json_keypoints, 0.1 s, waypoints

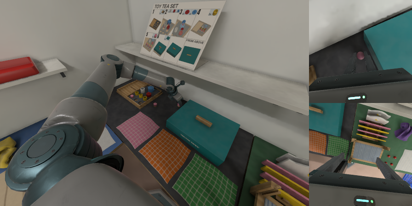R 410 -324 1147, 0 0 -100, 0 -100 0, 128. L 735 273 807, 46 -19 -87, -38 -92 0, 28. Base. Head 38 42. Camera 121 51 1377, 58 46 -67, 62 -79 0
{"right": {"points": [410.6, -324.3, 1266.8, 410.3, -250.1, 1146.9, 410.3, -398.1, 1146.6]}, "left": {"points": [680.2, 296.6, 910.9, 726.0, 251.2, 806.8, 744.5, 295.7, 806.7]}, "base": [0.0, 0.0, 0.000], "head": [0.663, 0.733]}

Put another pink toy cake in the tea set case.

{"right": {"points": [410.0, -322.9, 1267.3, 409.9, -248.8, 1147.4, 409.9, -396.8, 1147.2]}, "left": {"points": [642.6, 342.1, 931.0, 688.5, 298.9, 826.5, 706.0, 339.7, 826.7]}, "base": [0.1, -0.1, 0.000], "head": [0.645, 0.730]}
